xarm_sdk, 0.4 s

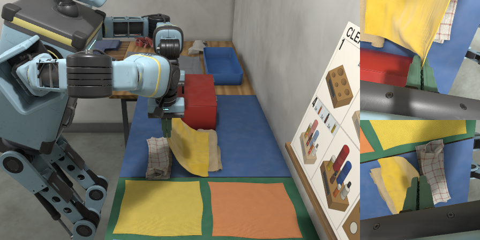R 427 -218 172, 1 9 -100, -100 -2 -1, 2. L 429 29 163, -1 -6 -100, -100 2 1, 2. Base. Camera 473 -1208 769, 0 87 -48, 100 0 0
right.set_servo_cartesian([427.3, -218.0, 172.3, -179.6, 5.2, -89.0])
right.set_gripper_position(15)
left.set_servo_cartesian([429.1, 28.7, 163.2, 179.4, -3.4, -91.3])
left.set_gripper_position(15)
base.move(0.0, 0.0, 0.0)

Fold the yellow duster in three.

right.set_servo_cartesian([407.2, -218.0, 169.1, -179.7, 5.2, -89.0])
right.set_gripper_position(3)
left.set_servo_cartesian([408.9, 29.6, 158.5, 179.3, -3.4, -91.3])
left.set_gripper_position(0)
base.move(0.1, 0.1, 0.0)
